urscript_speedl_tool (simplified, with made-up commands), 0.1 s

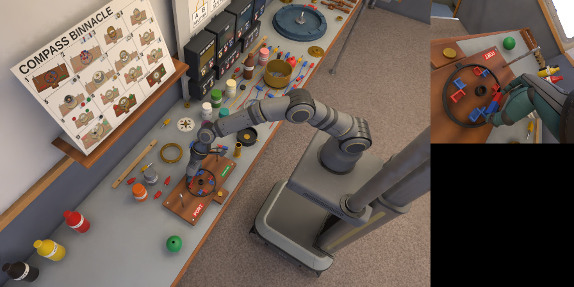R -73 1018 495, -8 98 16, -53 9 -84, 31, tips 14 8 105, 13 65 105, 5 38 53. Base. Camera 1069, 1 85 53, 100 -1 0

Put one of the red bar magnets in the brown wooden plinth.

speedl(in_tool([0.004, 0.011, 0.010, 0.00, 0.00, 0.00]), a=5)
rq_move(205)
set_thumb([0.000, 0.000, 0.000])
set_index([0.000, 0.000, 0.000])
set_middle([0.000, 0.000, 0.000])
set_base([0.000, 0.000, 0.00])
